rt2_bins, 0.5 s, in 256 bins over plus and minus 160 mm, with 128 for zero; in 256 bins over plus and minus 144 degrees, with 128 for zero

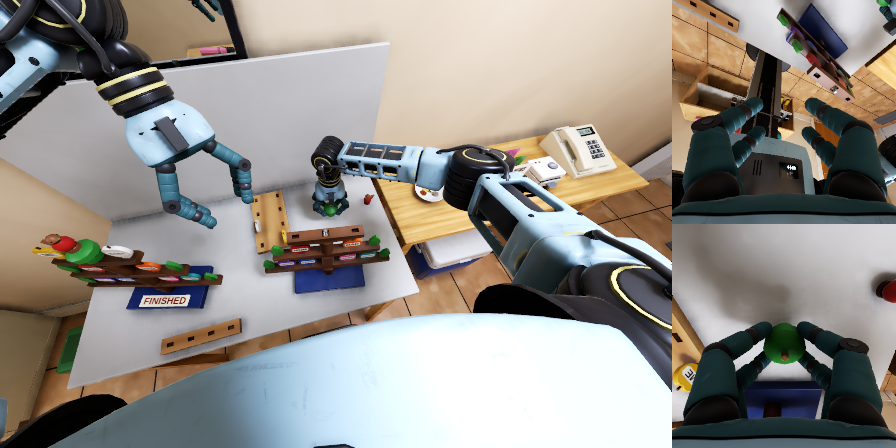R 513 -96 62, 0 0 -100, -13 -99 0, 24, tips 19 -19 130, 19 21 130, -19 22 131, -19 -21 131. L 343 98 390, -37 -20 -91, 48 -88 0, 43, tips 19 29 131, 19 -30 131, -19 -30 131, -19 29 131. Base. Head -14 60. Camera 119 -16 660, 48 -12 -87, -24 -97 0

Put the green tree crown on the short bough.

0 103 128 177 129 128 154 235 128 130 127 128 124 126 128 125 126 128 133 125 128 128 128 128 128 128 157 128 128 128 128 128 128 128 128 128 128 128 128 128 128 128 128 128
